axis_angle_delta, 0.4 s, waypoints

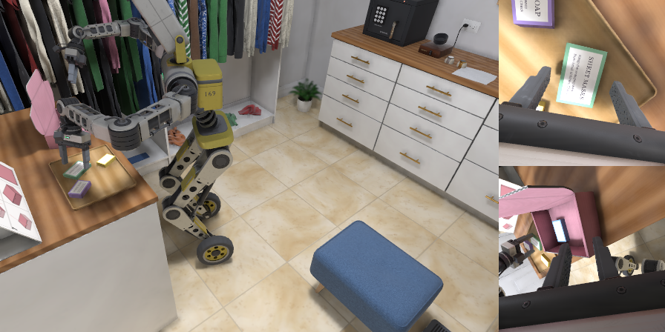R 500 -201 1008, 22 63 -75, -2 -76 -64, 30. L 465 265 891, 13 23 -96, 86 -51 -1, 80. Base. Camera 140 1350 1676, -23 -74 -63, -96 26 4

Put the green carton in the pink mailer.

right position: 0.0 0.0 0.0
left position: 0.0 0.0 -2.0; rotation: 0.96 -0.28 -0.02 0.6
